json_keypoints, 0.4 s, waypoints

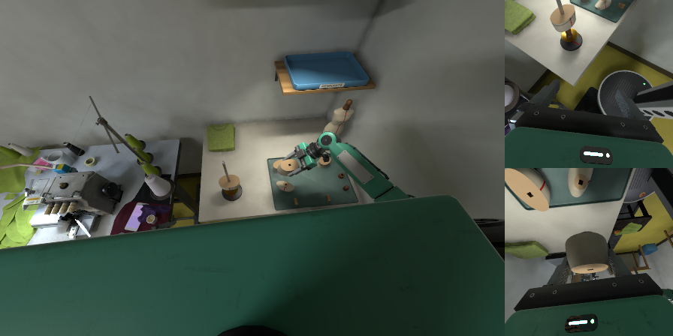R 492 -232 227, -5 67 -74, -100 -8 -1, 71. L 248 254 206, 39 -54 -74, -89 -42 -16, 110. Base. Camera 118 -25 915, 49 -5 -87, -12 -99 -1
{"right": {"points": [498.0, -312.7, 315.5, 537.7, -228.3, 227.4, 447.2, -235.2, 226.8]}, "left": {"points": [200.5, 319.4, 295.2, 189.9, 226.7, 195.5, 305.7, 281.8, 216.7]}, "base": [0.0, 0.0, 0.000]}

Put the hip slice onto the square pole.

{"right": {"points": [495.3, -196.0, 404.3, 535.4, -113.3, 317.2, 454.5, -114.4, 316.5]}, "left": {"points": [200.3, 319.3, 295.1, 189.7, 226.6, 195.5, 305.5, 281.7, 216.7]}}
